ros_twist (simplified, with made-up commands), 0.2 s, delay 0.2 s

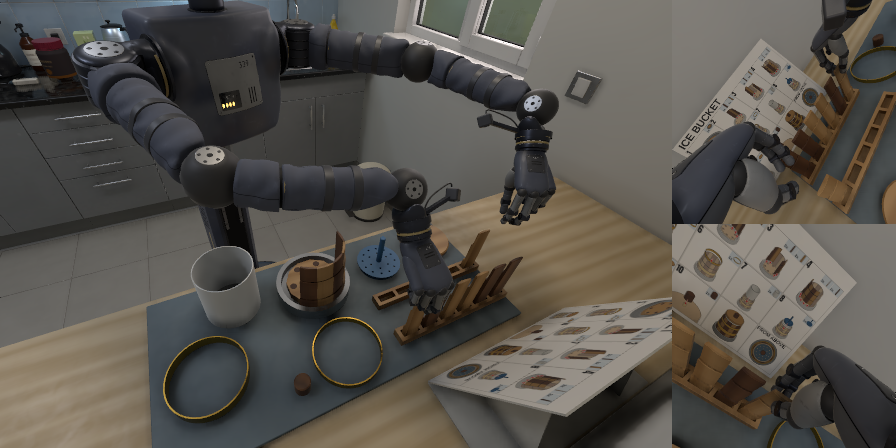R 696 -3 1025, 0 0 -100, 94 -34 0, 4, tips 14 36 126, 24 55 126, 7 55 126, -10 40 66, -21 39 60. L 718 266 1101, 0 0 -100, -64 77 0, 18, tips 15 -30 125, 24 -64 126, 6 -63 125, -10 -40 66, -21 -39 59. Base. Camera 802 -388 1530, -50 55 -67, 72 70 5

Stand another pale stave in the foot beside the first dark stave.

right_twist: {linear: {x: 0.001, y: 0.001, z: 0.080}, angular: {x: 0.00, y: 0.00, z: 0.00}}
right_gripper: {position: 0.000}
right_thumb: {thumb_x: 0.005, thumb_y: 0.005, thumb_z: -0.001}
right_index: {index_x: -0.002, index_y: -0.008, index_z: -0.002}
right_middle: {middle_x: 0.002, middle_y: -0.012, middle_z: -0.002}
right_ring: {ring_x: 0.000, ring_y: 0.000, ring_z: 0.000}
right_little: {little_x: 0.000, little_y: 0.000, little_z: 0.000}
left_twist: {linear: {x: 0.000, y: 0.000, z: 0.000}, angular: {x: 0.00, y: 0.00, z: 0.00}}
left_gripper: {position: 0.018}
left_thumb: {thumb_x: 0.000, thumb_y: 0.000, thumb_z: 0.000}
left_index: {index_x: 0.000, index_y: 0.000, index_z: 0.000}
left_middle: {middle_x: 0.000, middle_y: 0.000, middle_z: 0.000}
left_ring: {ring_x: 0.000, ring_y: 0.000, ring_z: 0.000}
left_little: {little_x: 0.000, little_y: 0.000, little_z: 0.000}
cmd_vel: {linear: {x: 0.000, y: 0.000}, angular: {z: 0.00}}
